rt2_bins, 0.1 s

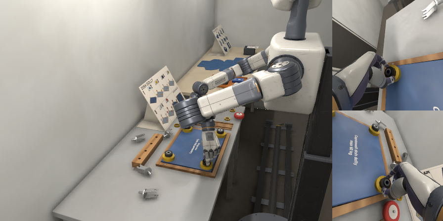R 535 -133 53, 0 0 -100, 58 82 0, 17, tips 14 24 124, 14 70 125, 6 44 69, -10 40 62, -21 40 56. L 344 156 52, -1 -1 -100, 42 -91 0, 18, tips 19 -25 124, 16 -70 125, 7 -45 63, -10 -43 56, -22 -42 51. Base. Camera 88 1218 847, 35 -83 -44, -93 -37 -4

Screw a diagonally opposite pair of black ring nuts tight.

0 128 129 128 128 128 95 249 128 128 128 128 128 128 128 128 127 128 128 128 128 128 128 128 128 128 128 128 128 249 128 128 128 128 128 128 128 128 128 128 128 128 128 128 128 128 128 128
